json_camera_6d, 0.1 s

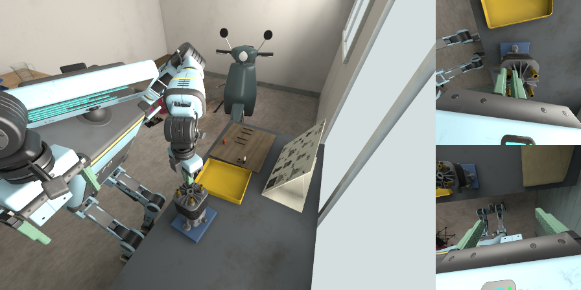R -292 126 391, 0 74 67, -33 64 -70, 110. L -99 112 657, 0 74 68, 70 49 -53, 11. Base. Camera 1484, 0 -74 -67
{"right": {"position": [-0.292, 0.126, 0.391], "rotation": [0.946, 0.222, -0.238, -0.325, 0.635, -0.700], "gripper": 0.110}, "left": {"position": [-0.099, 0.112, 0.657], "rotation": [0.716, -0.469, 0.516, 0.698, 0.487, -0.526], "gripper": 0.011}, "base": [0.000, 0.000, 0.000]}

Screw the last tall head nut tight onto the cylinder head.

{"right": {"position": [-0.292, 0.126, 0.391], "rotation": [0.946, 0.222, -0.238, -0.326, 0.635, -0.700], "gripper": 0.110}, "left": {"position": [-0.099, 0.112, 0.657], "rotation": [0.719, -0.468, 0.515, 0.695, 0.487, -0.528], "gripper": 0.000}, "base": [0.000, 0.000, 0.000]}
